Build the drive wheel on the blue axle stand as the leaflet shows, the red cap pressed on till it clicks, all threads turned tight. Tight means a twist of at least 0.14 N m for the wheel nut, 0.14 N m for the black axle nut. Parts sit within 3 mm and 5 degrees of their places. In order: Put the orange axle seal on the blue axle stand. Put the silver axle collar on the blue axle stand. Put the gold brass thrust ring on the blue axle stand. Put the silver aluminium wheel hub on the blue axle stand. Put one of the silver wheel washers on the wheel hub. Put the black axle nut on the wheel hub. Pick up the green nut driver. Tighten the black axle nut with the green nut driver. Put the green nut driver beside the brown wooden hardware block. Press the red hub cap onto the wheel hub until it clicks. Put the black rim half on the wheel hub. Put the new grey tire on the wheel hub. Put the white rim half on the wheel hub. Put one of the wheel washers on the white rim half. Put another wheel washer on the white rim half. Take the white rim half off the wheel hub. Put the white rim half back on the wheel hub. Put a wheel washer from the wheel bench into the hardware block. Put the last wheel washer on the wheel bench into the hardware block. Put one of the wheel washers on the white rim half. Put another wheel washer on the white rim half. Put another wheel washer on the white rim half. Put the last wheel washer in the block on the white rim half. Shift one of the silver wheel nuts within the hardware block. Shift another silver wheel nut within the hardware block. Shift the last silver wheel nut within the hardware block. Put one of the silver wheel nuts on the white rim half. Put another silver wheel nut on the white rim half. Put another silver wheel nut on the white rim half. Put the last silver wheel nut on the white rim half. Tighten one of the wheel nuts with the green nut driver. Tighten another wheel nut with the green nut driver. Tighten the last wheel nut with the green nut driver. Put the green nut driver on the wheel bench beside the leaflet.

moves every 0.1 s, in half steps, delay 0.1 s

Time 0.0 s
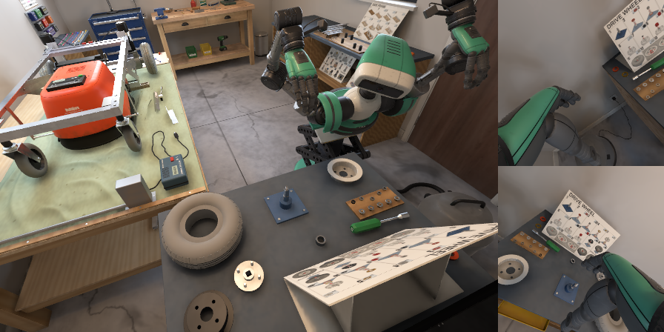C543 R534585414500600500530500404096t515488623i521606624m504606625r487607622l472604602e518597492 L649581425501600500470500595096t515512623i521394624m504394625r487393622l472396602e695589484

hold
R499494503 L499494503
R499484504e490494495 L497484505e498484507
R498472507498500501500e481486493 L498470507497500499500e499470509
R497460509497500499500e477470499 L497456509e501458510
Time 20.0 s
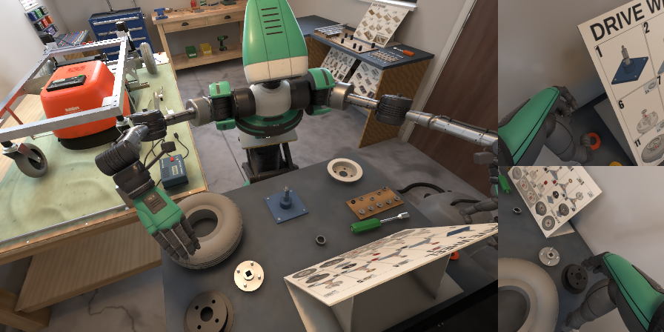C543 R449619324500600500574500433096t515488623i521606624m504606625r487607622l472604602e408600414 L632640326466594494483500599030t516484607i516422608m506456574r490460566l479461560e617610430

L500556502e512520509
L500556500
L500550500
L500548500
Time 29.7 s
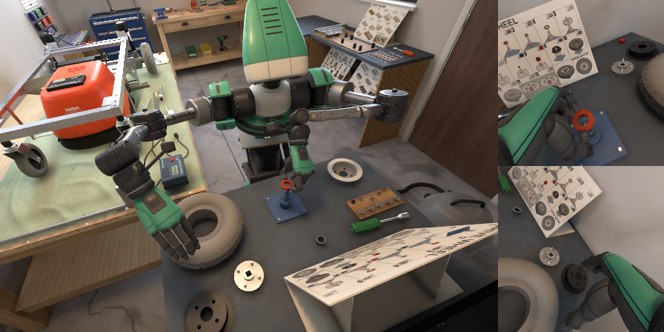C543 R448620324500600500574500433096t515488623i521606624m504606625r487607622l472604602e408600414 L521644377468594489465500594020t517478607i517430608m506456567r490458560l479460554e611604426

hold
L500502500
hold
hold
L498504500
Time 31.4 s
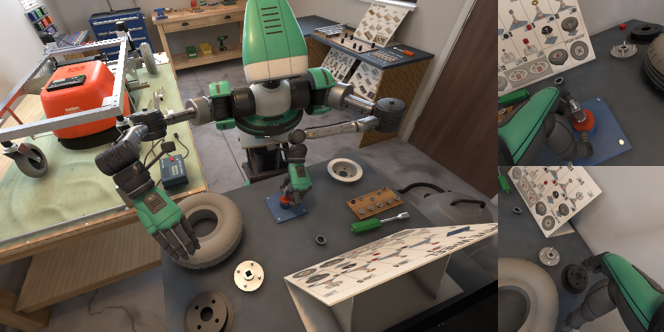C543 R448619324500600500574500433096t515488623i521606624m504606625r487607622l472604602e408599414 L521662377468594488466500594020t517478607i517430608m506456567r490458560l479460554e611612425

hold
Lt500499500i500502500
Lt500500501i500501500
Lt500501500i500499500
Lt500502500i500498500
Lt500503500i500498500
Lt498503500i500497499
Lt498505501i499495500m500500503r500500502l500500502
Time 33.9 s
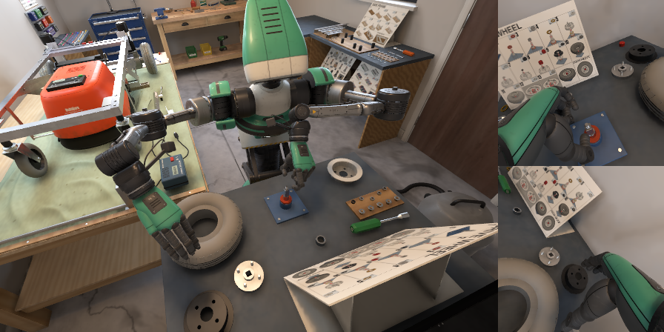C543 R448619324500600500574500433096t515488623i521606624m504606625r487607622l472604602e408599414 L521638377468594488465501594029t516484607i516423608m506457574r490460566l479461560e610602426

hold
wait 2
Lt500500501i500499502m500500501
Lt501504508i500493510m499499512
Lt503513515i502483516m499490532
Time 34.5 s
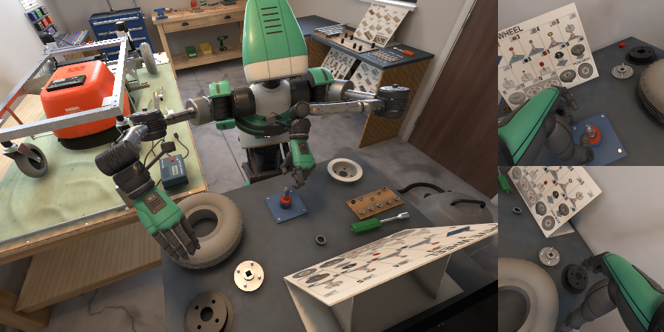C543 R448619324500600500574500433096t515488623i521606624m504606625r487607622l472604602e408599414 L521637377469594488465500594030t516484607i516422608m506457574r490460566l479461560e610600427

Lt498522515i505477513m499461546
Lt498522507i507482505m501441536
Lt499513501i503491500m501449517
Lt500507499i503497500m501475502
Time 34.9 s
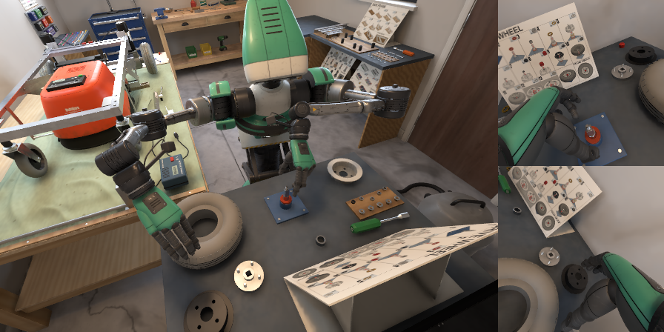C543 R448619324500600500574500433096t515488623i521606624m504606625r487607622l472604602e408599414 L521637377469594488465500594081t515506624i520397625m505421623r490460566l479461560e610600427

Lm501491499
Li502500500
Lm500498500
hold
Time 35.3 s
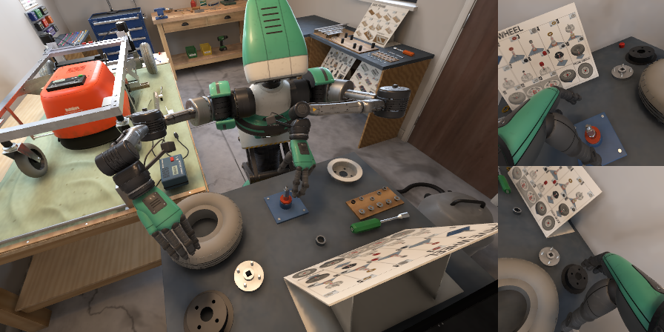C543 R448619324500600500574500433096t515488623i521606624m504606625r487607622l472604602e408599414 L521637377469594488465500594096t515512623i523396625m507394625r490460566l479461560e610600427

hold
L500496500t500497501i501500500m500501500
L503480495t499489501i500506500m500507500
L508464485500500498500t500484501i500511500m500512500
L523470467504500493500t500487500i500511500m500512500
L537486443505500487500t500489500i500511500m500512500
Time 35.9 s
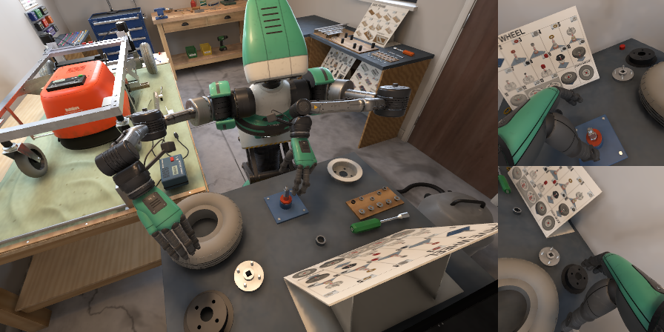C543 R448619324500600500574500433096t515488623i521606624m504606625r487607622l472604602e408599414 L522634375469594488465501594085t515502625i524404626m506400625r490460566l479461560e610599427

L548506423509500482500t500488500i500512500m500512500
L552520414509502480500t500487500i500511500m500512500e484500488
L552538414507502479500t500494500i500510500m500512500e481502485
L551552420507500479500t500497500i500505500m500505500
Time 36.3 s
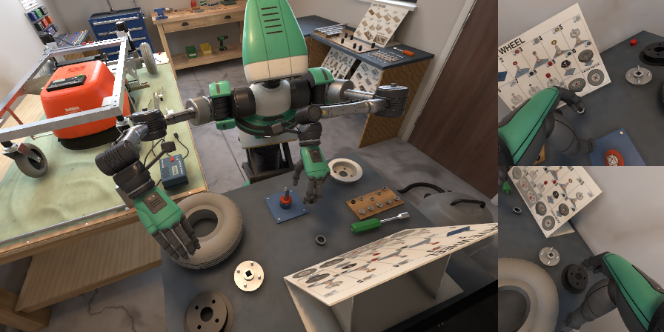C543 R449619324500600500574500433096t515488623i521606624m504606625r487607622l472604602e408599414 L530634361480598494466499594054t515487624i524418626m506416625r490460566l479461560e608598425

L545562427507500479500t500498500i500504500m500505500
L541562434505500481500t500497500m500502500
L531554450504500484500t500489498i499507499m500506498r500499498l500500498
L521538466503500488500t500499500i500501500m500501500r500499500l501500500
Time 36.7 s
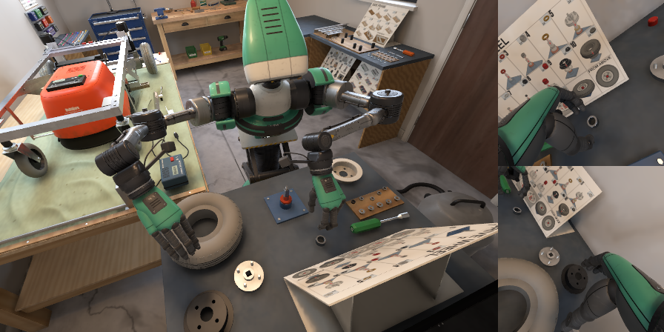C543 R448620324500600500574500433096t515488623i521606624m504606625r487607622l472604602e408600414 L540646345495600499467499594044t515483624i524425626m506424625r490460566l479461560e602602421

L511520482i500498500r500500501l500500501
Ll500500501
hold
hold
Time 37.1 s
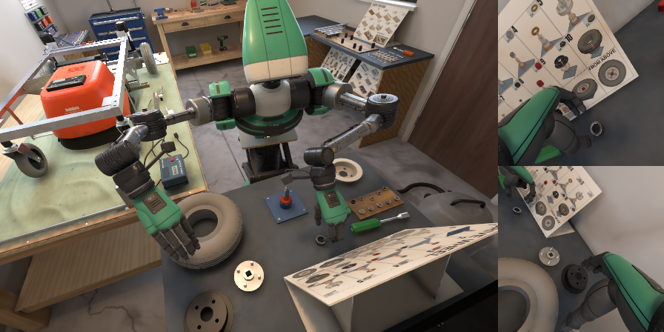C543 R448619324500600500574500433096t515488623i521606624m504606625r487607622l472604602e408600414 L543651340500600500467500594041t515481624i523425625m506425625r490460566l479461560e600604419

L501520502
L501542502
L501556502e502518499
L502554500
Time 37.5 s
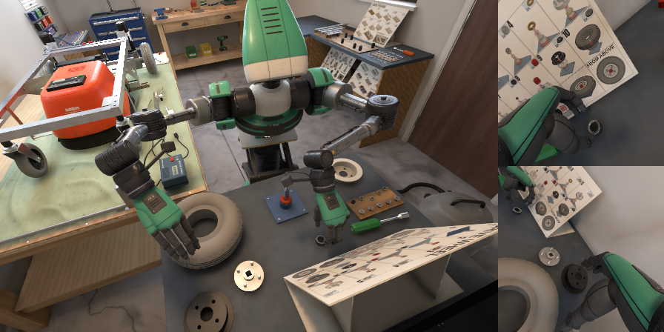C543 R448619324500600500574500433096t515488623i521606624m504606625r487607622l472604602e408600414 L543655340500600500467500594042t515481624i523424625m506425625r490460566l479461560e600606419

L500544502
L500532502
L500516502
hold
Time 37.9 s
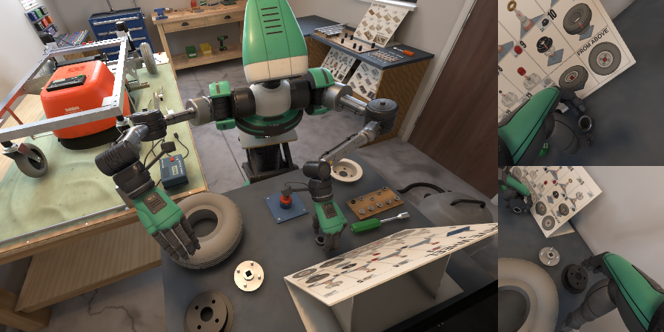C543 R448620324500600500574500433096t515488623i521606624m504606625r487607622l472604602e408599414 L543665341500600500467500594042t515481624i523424625m506425625r490460566l479461560e601609419

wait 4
L500498500
hold
L500498500
hold
hold
Lt500494500i500505500m500505500
hold
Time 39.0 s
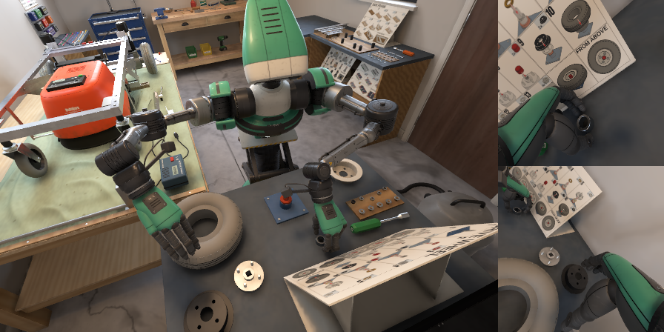C543 R448620324500600500574500433096t515488623i521606624m504606625r487607622l472604602e408599414 L543665341500600500467500594042t515481624i523424625m506425625r490460566l479461560e601609419

Li500505500m500505500
Lt500496500i500505500m500505500
Lt500496500i500505500m500505500
Lt500496500i500505500m500505500
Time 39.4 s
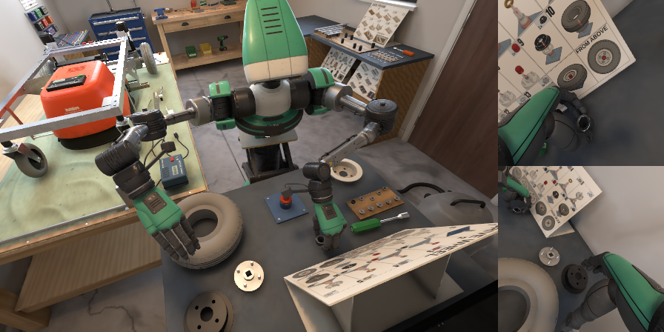C543 R448620324500600500574500433096t515488623i521606624m504606625r487607622l472604602e408599414 L543665341500600500467500594030t515475624i523431625m506431625r490460566l479461560e601609419

Lt500495500i500505500m500505500
Lt500497499i500502499m500501499
Lt500491497i500503498m500503498r500499498l500500498
Lt501486496i499505498m500505497r500500497l501500497
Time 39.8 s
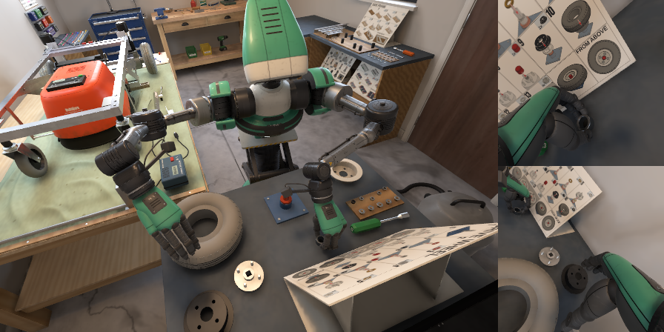C543 R448619324500600500574500433096t515488623i521606624m504606625r487607622l472604602e408599414 L543665341500600500467500594024t515474625i524434626m506435626r490460566l479461560e601609419

Lt501486496i499506499m500506498r500500497
Li499507499r500500497l501499497
Lr500500497
Li499507498m500507498r500500497l500500498
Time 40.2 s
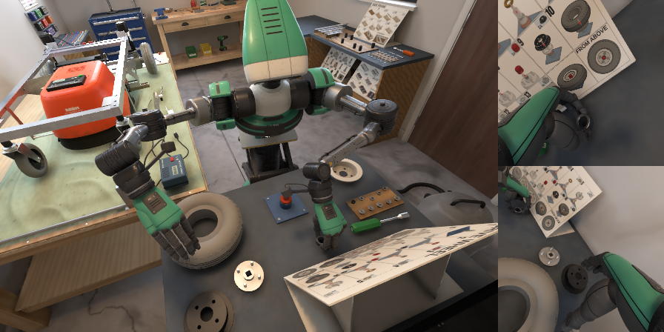C543 R448620324500600500574500433096t515488623i521606624m504606625r487607622l472604602e408599414 L543665341500600500467500594022t515472624i524434625m506434625r490460563l479461556e601609419

Lr500500497l500500498
L500488502
L499470504t502487497r500499497l500499498
L493448511
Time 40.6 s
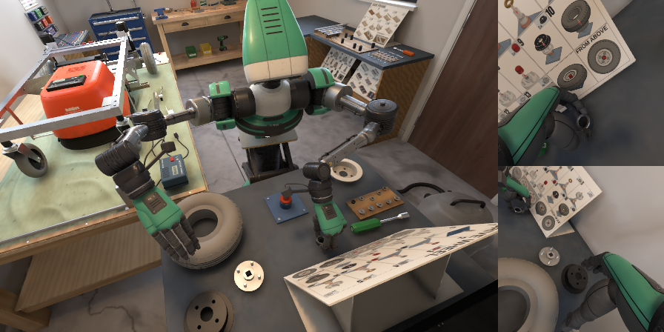C543 R448620324500600500574500433096t515488623i521606624m504606625r487607622l472604602e408600414 L543665341500600500467500594022t515472624i524434625m506435625r490460559l479460554e601609419

L484432525e499466504
L472418538r500499499l500499499e499458506
L465412551e496452507
L461412558
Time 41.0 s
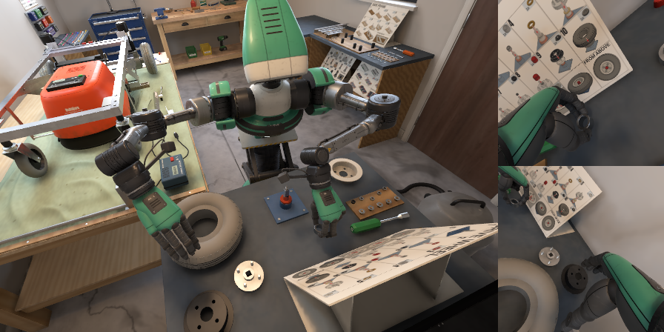C543 R449619324500600500574500433096t515488623i521606624m504606625r487607622l472604602e408599414 L541652345500600500466500594022t516472624i524434625m506435625r490459557l478459552e601603420

L457414564r499499499
L451426570
L445444579
L442468584e482470500
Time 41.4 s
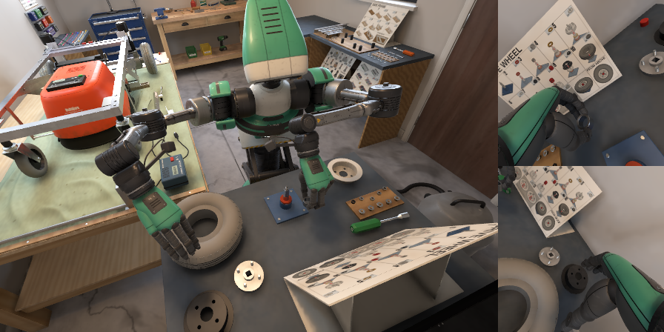C543 R449620324500600500574500433096t515488623i521606624m504606625r487607622l472604602e408599414 L532635358500600499466501594022t516472624i524434625m506435625r490458556l478458551e600594421

L442492582
L454516567
L471538540
L487548519
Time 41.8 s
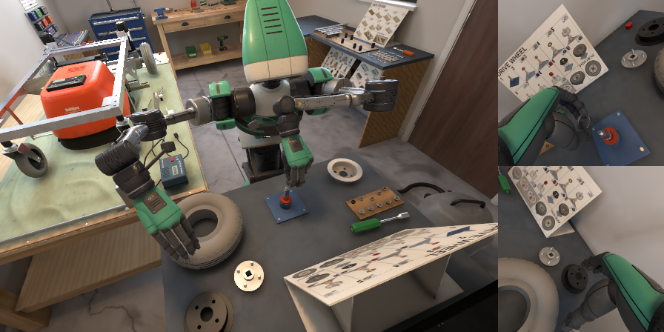C543 R448619324500600500574500433096t515488623i521606624m504606625r487607622l472604602e408599414 L522632375500600499466501594022t516472624i524434625m506435625r490458556l478458551e596591421

L496548507
L500534502
hold
hold
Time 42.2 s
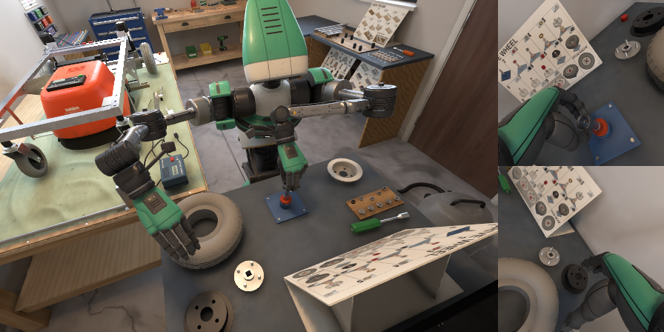C543 R449620324500600500574500433096t515488623i521606624m504606625r487607622l472604602e408599414 L520641377500600500466500594022t516472624i524434625m506435625r490458556l478458551e595594419

hold
L500504498
L503510497
L502514499
